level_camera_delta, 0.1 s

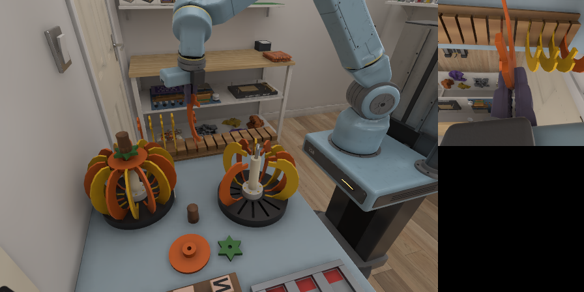R -75 251 606, -9 99 13, -84 -1 -54, 4. Camera 1311, 0 56 83, 100 -1 0

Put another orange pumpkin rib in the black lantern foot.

R528471454500475500496
